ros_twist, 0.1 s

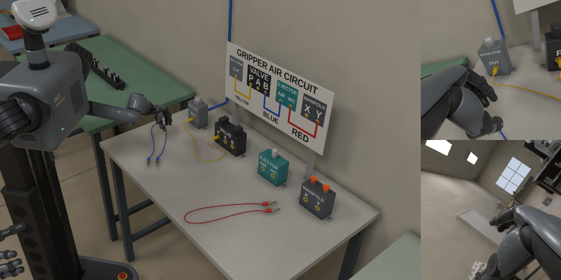R 252 -544 1264, 87 45 17, 43 -89 14, 96, tips 17 -13 122, 29 106 123, 6 107 125, -18 107 121. L 313 447 965, 28 4 -96, -15 -98 -9, 27, tips 17 -25 124, 25 -68 125, 6 -68 125, -13 -41 66. Base. Camera 835 -1139 2059, -16 80 -58, 98 20 1

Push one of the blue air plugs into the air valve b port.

right_twist: {linear: {x: 0.000, y: 0.000, z: 0.000}, angular: {x: 0.00, y: 0.00, z: 0.00}}
right_gripper: {position: 0.096}
right_thumb: {thumb_x: 0.000, thumb_y: 0.000, thumb_z: 0.000}
right_index: {index_x: 0.000, index_y: 0.000, index_z: 0.000}
right_middle: {middle_x: 0.000, middle_y: 0.000, middle_z: 0.000}
right_ring: {ring_x: 0.000, ring_y: 0.000, ring_z: 0.000}
left_twist: {linear: {x: -0.019, y: -0.118, z: -0.020}, angular: {x: 0.41, y: 0.24, z: -1.09}}
left_gripper: {position: 0.027}
left_thumb: {thumb_x: 0.000, thumb_y: 0.000, thumb_z: 0.000}
left_index: {index_x: 0.000, index_y: 0.000, index_z: 0.000}
left_middle: {middle_x: 0.000, middle_y: 0.000, middle_z: 0.000}
left_ring: {ring_x: 0.000, ring_y: 0.000, ring_z: 0.000}
cmd_vel: {linear: {x: 0.000, y: 0.000}, angular: {z: 0.00}}
